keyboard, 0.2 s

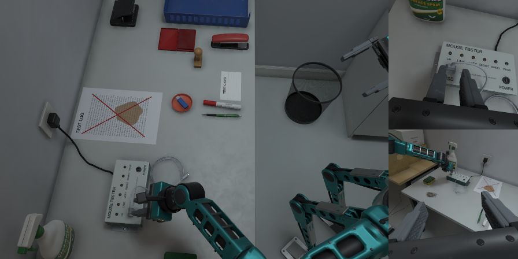R 412 721 514, -87 32 -38, -46 -25 85, 94. L -152 990 246, -70 72 4, 6 1 100, 26. Camera 1096, 0 89 45, 100 -1 0

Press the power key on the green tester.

L> a3 r17 w31 e2 l4
